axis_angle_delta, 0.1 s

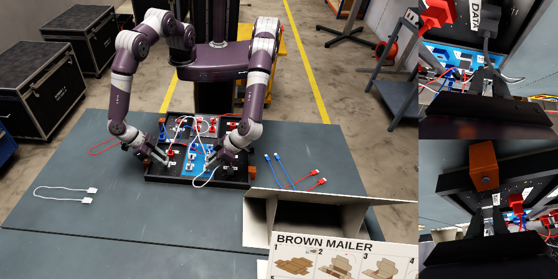R 457 -316 70, 18 62 -76, -96 27 0, 23. L 522 -140 96, -16 -55 -82, 96 -27 0, 23. Base. Camera 1162 -256 837, -71 12 -69, 17 99 0

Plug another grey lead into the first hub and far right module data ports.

right position: 0.1 0.1 -0.5; rotation: -0.99 0.13 -0.08 0.6; gripper: 0.0
left position: 0.6 0.2 0.0; gripper: 1.3
base: 0.0 0.0 0.0
